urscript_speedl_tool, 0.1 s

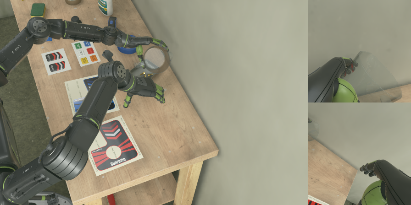R -2 1060 816, 0 100 0, 92 0 38, 96, tips 15 -12 123, 21 106 124, 4 106 125, -13 107 122, -28 104 102. L 48 1257 1201, 58 73 -36, -80 42 -44, 96, tips 16 13 122, 21 -112 121, 5 -110 125, -12 -106 122, -28 -102 103. Camera 1399, 3 80 61, 100 -4 0

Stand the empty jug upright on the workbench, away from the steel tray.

speedl(in_tool([0.000, 0.000, 0.000, 0.00, 0.00, 0.00]), a=5) # right
rq_move(0) # right
set_thumb([0.000, 0.000, 0.000]) # right
set_index([0.000, 0.000, 0.000]) # right
set_middle([0.000, 0.000, 0.000]) # right
set_ring([0.000, 0.000, 0.000]) # right
set_little([0.000, 0.000, 0.000]) # right
speedl(in_tool([0.190, 0.037, 0.138, -0.11, 0.55, -0.29]), a=5) # left
rq_move(6) # left
set_thumb([0.000, 0.000, 0.000]) # left
set_index([0.000, 0.000, 0.000]) # left
set_middle([0.000, 0.000, 0.000]) # left
set_ring([0.000, 0.000, 0.000]) # left
set_little([0.000, 0.000, 0.000]) # left
